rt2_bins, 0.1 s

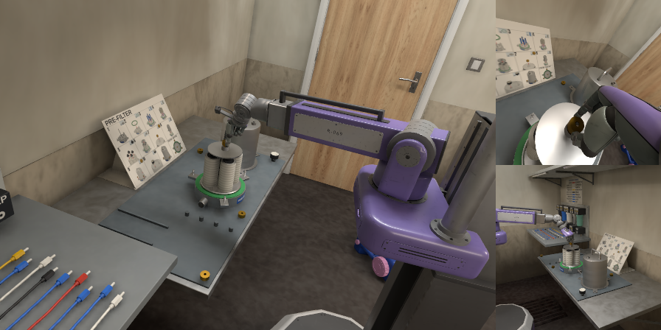R 613 -293 956, 21 5 -98, 20 -98 0, 4, tips 7 29 120, 17 63 122, 7 33 70, -8 28 64, -17 31 56. Base. Camera 341 907 1555, 12 -86 -49, -97 -22 14

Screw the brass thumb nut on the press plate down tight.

0 128 128 128 129 128 123 255 129 129 128 129 129 128 128 128 128 128 128 128 128 128 128 128 128 128
